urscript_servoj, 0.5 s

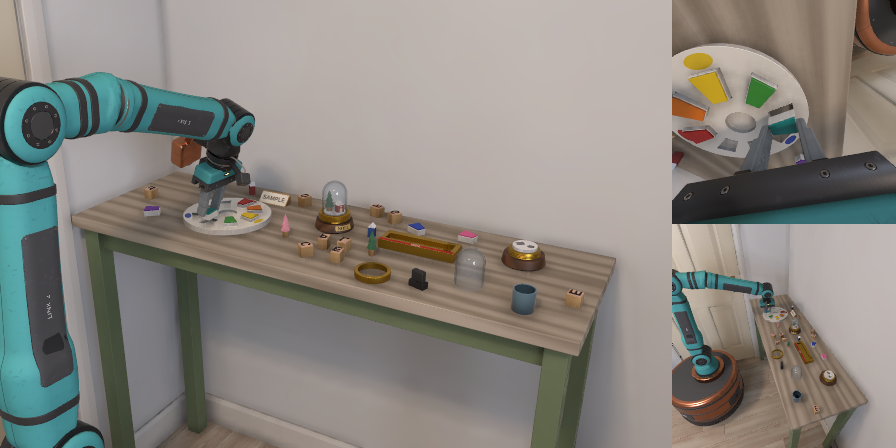R joints 6 -2 110 21 72 -92, 637 12 49, 6 33 -94, -98 18 0, 35. Camera -723 -836 662, 86 34 -38, 37 -93 1
servoj([0.1114, -0.0309, 1.9113, 0.3646, 1.2536, -1.6111])
rq_move(174)

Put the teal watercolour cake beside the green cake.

servoj([0.1109, -0.0237, 1.9297, 0.3676, 1.2296, -1.6194])
rq_move(188)
